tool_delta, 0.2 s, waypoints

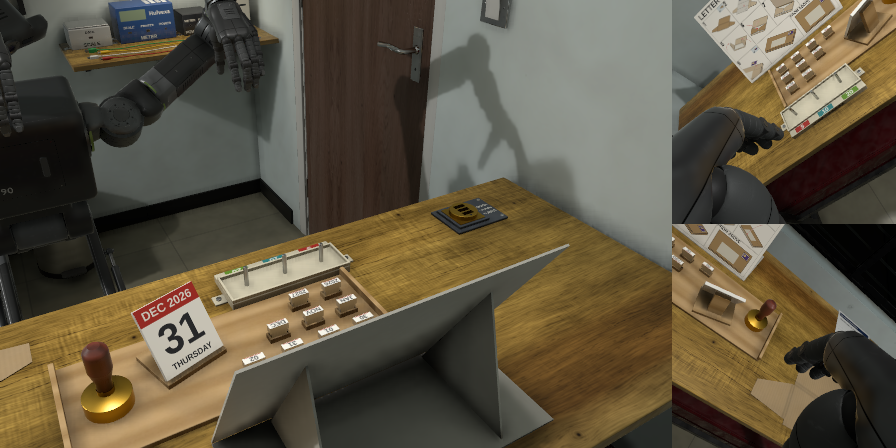R -501 332 868, 0 100 0, 49 0 -87, 96, tips 15 -12 123, 21 106 124, 4 106 125, -13 107 122, -28 104 102. L -208 367 1151, 0 100 0, -49 0 87, 96, tips 15 12 123, 21 -106 124, 4 -106 125, -13 -107 122, -28 -104 102. Base. Camera 1475, 0 52 85, 100 0 0

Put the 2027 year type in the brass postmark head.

R499499500 L501501500 B503503490
